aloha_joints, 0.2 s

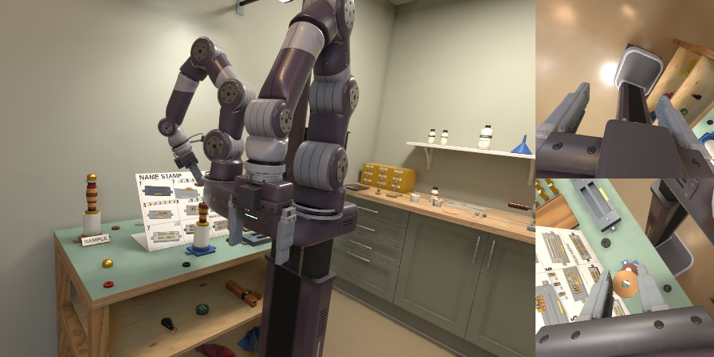R joints 67 -12 43 124 -28 52 -22, 38 -349 1133, -48 21 -85, 39 92 0, 35. L joints 11 -9 24 134 0 32 0, 275 232 1147, -1 0 -100, 20 -98 0, 94. Torso joints 858. Base. Camera 627 600 1363, -69 -70 -18, -72 68 10
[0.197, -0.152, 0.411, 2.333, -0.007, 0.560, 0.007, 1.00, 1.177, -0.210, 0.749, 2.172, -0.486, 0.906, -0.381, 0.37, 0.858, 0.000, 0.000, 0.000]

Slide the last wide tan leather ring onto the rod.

[0.196, -0.171, 0.447, 2.313, -0.007, 0.562, 0.007, 1.00, 1.206, -0.198, 0.714, 2.244, -0.526, 0.861, -0.362, 0.26, 0.860, 0.000, 0.000, 0.000]
